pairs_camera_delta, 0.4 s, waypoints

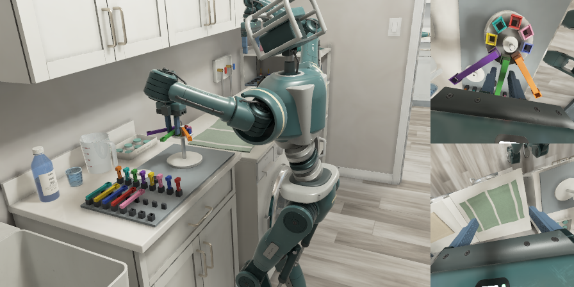R 165 -432 1742, 6 93 37, -53 35 -77, 110. L -165 -49 1509, 6 93 37, 88 13 -45, 26. Base. Camera 680, -6 -93 -37

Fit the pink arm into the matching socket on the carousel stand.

L: position x=-6 y=-18 z=-17 rotation rx=+0.3 ry=+4.7 rz=+1.9 | base forward=+0 left=+0 turn_left=+0.0
